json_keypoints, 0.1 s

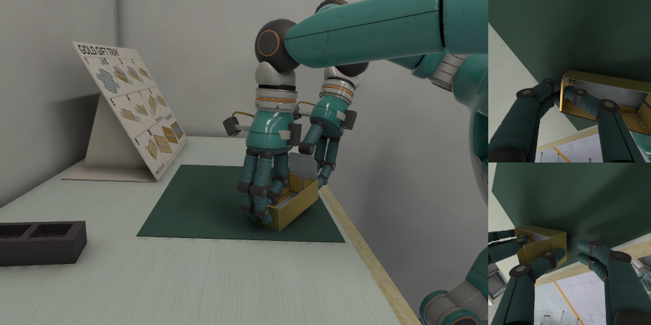R 554 -4 45, 37 28 -88, -64 -61 -47, 16, tips 0 -15 144, 12 19 146, -12 19 146. L 654 81 25, 6 6 -100, -73 -67 -8, 0, tips 0 0 140, 12 -12 148, -12 -14 148. Base. Camera 801 589 234, -21 -94 -25, -98 21 3
{"right": {"points": [509.2, -38.2, 150.6, 565.8, 7.0, 53.2, 542.5, -15.3, 36.1], "thumb": [0.0, -14.8, 143.6], "index": [11.5, 18.8, 146.2], "middle": [-11.5, 18.8, 146.2]}, "left": {"points": [646.9, 74.6, 144.8, 646.7, 74.7, 24.4, 661.4, 88.1, 26.0], "thumb": [0.0, -0.1, 140.1], "index": [11.5, -12.5, 148.0], "middle": [-11.5, -13.5, 148.0]}, "base": [0.0, 0.0, 0.000]}

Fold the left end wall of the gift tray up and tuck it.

{"right": {"points": [515.7, -34.7, 148.9, 582.7, 20.9, 59.4, 538.5, -20.7, 26.9], "thumb": [0.0, -47.2, 148.4], "index": [11.5, 18.9, 146.2], "middle": [-11.5, 18.1, 146.3]}, "left": {"points": [642.2, 67.6, 143.1, 640.1, 66.4, 22.7, 654.9, 79.8, 24.0], "thumb": [0.0, -9.7, 134.1], "index": [11.5, 10.0, 137.9], "middle": [-11.5, 10.1, 137.5]}, "base": [-0.1, 0.0, 0.000]}
